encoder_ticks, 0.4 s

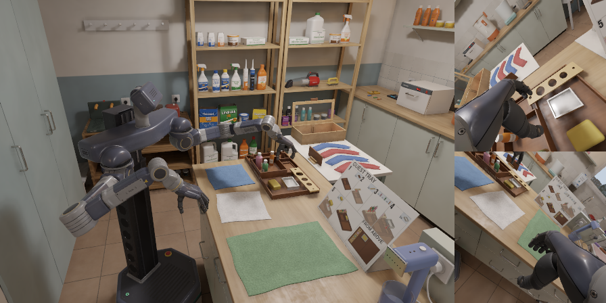R joints 63 93 -62 111 103 -78 2, 421 -160 203, 0 0 -100, 64 76 0, 68, tips 15 6 124, 21 88 126, 4 88 125, -12 89 122, -28 91 109. L joints 66 87 -67 70 53 -84 43, 555 532 157, -1 -1 -100, -71 -71 1, 71, tips 15 -4 125, 23 -89 125, 7 -90 125, -10 -40 66, -21 -39 59. Torso joints 510. Base. Camera 1014 -912 927, -45 78 -45, 86 50 1
2761,3111,1344,3306,3217,1164,2068,68,15,6,124,21,88,126,4,88,125,-12,89,122,-28,91,109,2799,3037,1290,2847,2652,1089,2537,71,15,-4,125,23,-89,125,7,-90,125,-10,-40,66,-21,-39,59,510,0,0,2048

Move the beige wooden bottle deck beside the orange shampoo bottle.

2761,3112,1345,3305,3218,1164,2068,68,15,5,124,21,88,126,4,88,125,-13,89,122,-27,91,109,2651,3023,1282,2567,2615,1228,2444,71,15,-5,125,23,-90,125,6,-90,125,-10,-40,67,-21,-40,59,510,0,0,2048
